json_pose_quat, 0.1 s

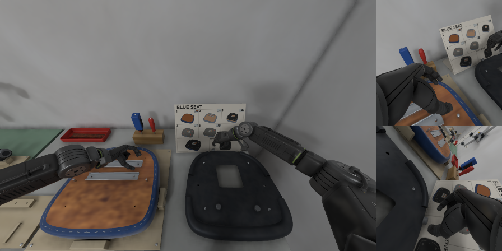R 581 -172 890, 23 -2 -97, 18 98 2, 22, tips 13 15 104, 13 63 105, 5 37 62, -9 34 55, -18 33 50. L 422 217 992, -2 -50 -87, -100 5 0, 50, tips 13 -8 105, 20 -71 106, 5 -70 105, -9 -34 56, -18 -33 50. Base. Head 0 42. Camera 137 0 1443, 74 0 -67, 0 -100 0
{"right": {"position": [0.581, -0.172, 0.890], "rotation": [0.115, 0.089, 0.989, -0.002], "gripper": 0.022, "thumb": [0.013, 0.015, 0.104], "index": [0.013, 0.063, 0.105], "middle": [0.005, 0.037, 0.062], "ring": [-0.009, 0.034, 0.055], "little": [-0.018, 0.033, 0.050]}, "left": {"position": [0.422, 0.217, 0.992], "rotation": [0.187, 0.667, -0.699, 0.180], "gripper": 0.050, "thumb": [0.013, -0.008, 0.105], "index": [0.020, -0.071, 0.106], "middle": [0.005, -0.070, 0.105], "ring": [-0.009, -0.034, 0.056], "little": [-0.018, -0.033, 0.050]}, "base": [0.000, 0.000, 0.000], "head": [-0.001, 0.732]}

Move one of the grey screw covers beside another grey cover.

{"right": {"position": [0.596, -0.158, 0.871], "rotation": [0.127, 0.006, 0.992, 0.000], "middle": [0.005, 0.037, 0.063], "little": [-0.017, 0.033, 0.050]}, "left": {"rotation": [0.187, 0.666, -0.699, 0.180], "index": [0.020, -0.070, 0.106]}}
